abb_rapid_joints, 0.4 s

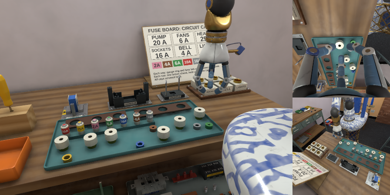R joints -10 20 -4 127 2 33 -145, 414 44 120, 0 0 -100, -86 51 0, 33, tips 0 -25 147, 22 12 147, -21 12 147. Torso joints 580. Base. Camera -110 384 371, 88 -21 -43, -24 -97 -4
MoveAbsJ [-10.4,20.1,-3.8,127.1,2.4,32.7,-144.5], vmax, fine, tool0;
g_MoveTo 33.2;
Set_thumb [0.0,-24.6,146.8];
Set_index [21.5,12.1,146.8];
Set_middle [-21.2,12.4,146.9];
Set_torso [579.6];
Set_base [0.0,0.0,0.0];

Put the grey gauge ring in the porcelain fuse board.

MoveAbsJ [-18.9,23.2,-0.3,133.4,0.0,23.5,-142.9], vmax, fine, tool0;
g_MoveTo 33.3;
Set_thumb [0.0,-24.9,146.8];
Set_index [21.7,12.1,146.7];
Set_middle [-21.3,12.4,146.9];
Set_base [0.1,-0.1,0.0];
